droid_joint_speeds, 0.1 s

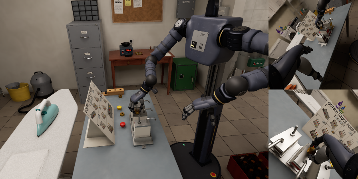R joints 38 18 -70 90 7 -76 73, 530 -34 153, 0 1 -100, 100 -9 0, 26, tips 15 26 124, 24 66 125, 7 68 125, -10 42 56, -22 42 51. L joints 74 91 -91 109 114 -46 -51, 419 381 327, 0 0 -100, -57 82 0, 96, tips 15 12 123, 21 -106 124, 4 -106 125, -13 -107 122, -28 -104 102. Torso joints 935. Base. Camera 934 839 807, -36 -81 -46, -91 41 -2

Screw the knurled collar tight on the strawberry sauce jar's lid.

[-0.14, -0.71, 0.39, -0.64, -0.55, -1.08, 1.20, 0.89, 0.000, 0.000, 0.000, 0.000, 0.000, 0.000, 0.000, 0.000, 0.000, 0.000, 0.000, 0.000, 0.000, 0.000, 0.000, 0.00, 0.01, 0.00, 0.01, 0.00, 0.00, 0.00, 0.00, 0.000, 0.000, 0.000, 0.000, 0.000, 0.000, 0.000, 0.000, 0.000, 0.000, 0.000, 0.000, 0.000, 0.000, 0.000, 0.000, 0.000, 0.000, 0.00]
